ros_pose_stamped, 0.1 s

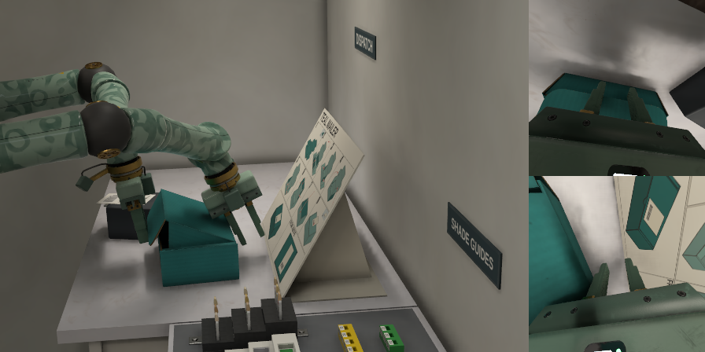R 673 -21 47, 37 -1 -93, 93 -5 38, 30. L 457 -8 71, 18 0 -98, 5 100 0, 40. Base. Camera 388 -1550 610, 20 94 -27, 98 -21 -3
right_pose: {position: {x: 0.6731, y: -0.0211, z: 0.0474}, orientation: {x: 0.711, y: 0.676, z: 0.134, w: 0.136}}
right_gripper: {position: 0.0298}
left_pose: {position: {x: 0.4570, y: -0.0084, z: 0.0712}, orientation: {x: 0.027, y: 0.996, z: 0.000, w: 0.088}}
left_gripper: {position: 0.0401}
base: {forward: 0.0000, left: 0.0000, turn_left: 0.000}

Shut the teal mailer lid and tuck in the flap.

right_pose: {position: {x: 0.6727, y: -0.0208, z: 0.0480}, orientation: {x: 0.712, y: 0.676, z: 0.134, w: 0.137}}
right_gripper: {position: 0.0301}
left_pose: {position: {x: 0.4583, y: -0.0076, z: 0.0717}, orientation: {x: 0.027, y: 0.996, z: 0.000, w: 0.088}}
base: {forward: 0.0000, left: -0.0001, turn_left: 0.000}
